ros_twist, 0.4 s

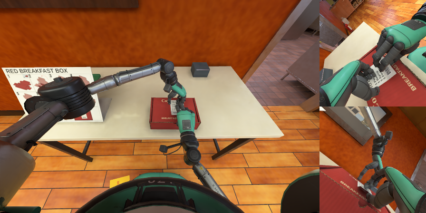R 420 -95 908, 82 -1 -57, 57 6 82, 28, tips 15 24 123, 23 67 125, 6 68 125, -10 40 65, -22 39 59. L 484 -77 900, 0 22 -98, 3 97 22, 29, tips 15 -24 125, 21 -68 125, 4 -69 125, -13 -70 122, -27 -72 109. Base. Head 0 48. Camera 107 1 1350, 62 0 -79, 0 -100 0

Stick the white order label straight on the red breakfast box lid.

right_twist: {linear: {x: -0.006, y: 0.000, z: 0.001}, angular: {x: 0.00, y: 0.00, z: 0.00}}
right_gripper: {position: 0.030}
right_thumb: {thumb_x: 0.002, thumb_y: 0.003, thumb_z: 0.002}
right_index: {index_x: 0.000, index_y: 0.000, index_z: 0.000}
right_middle: {middle_x: 0.000, middle_y: 0.000, middle_z: 0.000}
right_ring: {ring_x: 0.000, ring_y: 0.000, ring_z: 0.000}
right_little: {little_x: 0.000, little_y: 0.000, little_z: 0.000}
left_twist: {linear: {x: 0.000, y: 0.000, z: 0.000}, angular: {x: 0.00, y: 0.00, z: 0.00}}
left_gripper: {position: 0.037}
left_thumb: {thumb_x: 0.000, thumb_y: 0.000, thumb_z: 0.000}
left_index: {index_x: 0.000, index_y: -0.003, index_z: -0.002}
left_middle: {middle_x: 0.002, middle_y: 0.000, middle_z: 0.002}
left_ring: {ring_x: 0.000, ring_y: 0.000, ring_z: 0.000}
left_little: {little_x: 0.000, little_y: 0.000, little_z: 0.000}
cmd_vel: {linear: {x: 0.000, y: 0.000}, angular: {z: 0.000}}
head: {pan: 0.00, tilt: 0.00}
